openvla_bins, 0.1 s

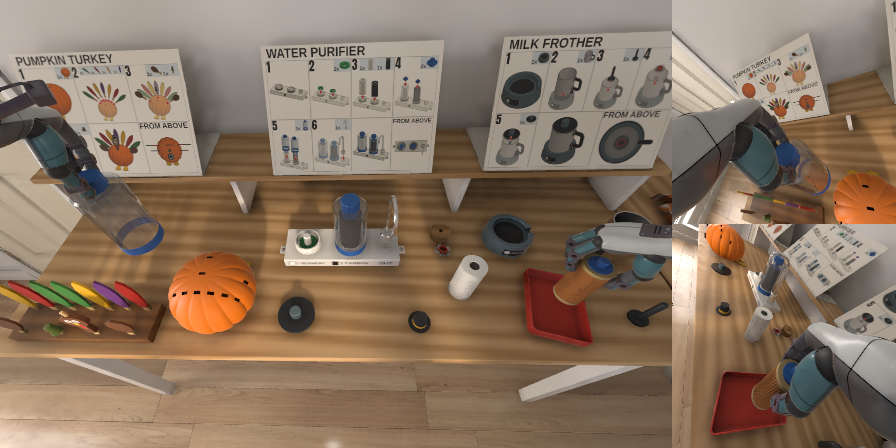R 534 100 625, 4 61 79, -74 -51 43, 49, tips 21 22 153, 29 91 155, 5 90 154. L -428 -78 511, 4 61 79, 46 69 -56, 37, tips 22 -29 153, 30 -88 155, 5 -85 154. Camera 741, -4 -62 -79

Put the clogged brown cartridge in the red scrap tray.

128 131 132 128 128 128 73 128 128 128 128 128 128 128 128 128 128 128 128 128 128 128 47 128 128 128 128 128 128 128 128 128
